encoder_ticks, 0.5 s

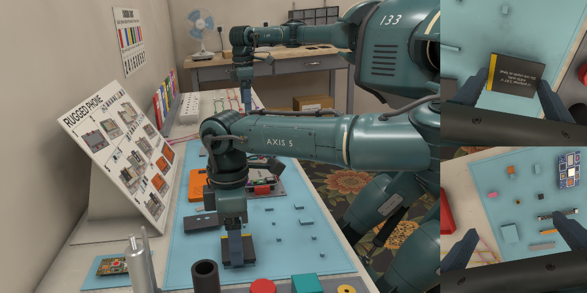R joints 89 66 -84 116 -88 95 -130, 401 -286 133, 0 0 -100, 0 100 0, 110. L joints 72 53 -79 92 79 -87 38, 489 294 27, 0 0 -100, 0 100 0, 74. Torso joints 305. Base. Camera 497 817 408, 0 -94 -35, -100 3 -9
3058,2798,1093,3370,1044,3125,573,110,2864,2652,1147,3099,2946,1061,2485,74,305,0,0,2048

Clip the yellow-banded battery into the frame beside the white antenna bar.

3058,2798,1093,3370,1044,3125,573,110,2892,2580,1168,3194,2954,988,2644,71,305,0,0,2048
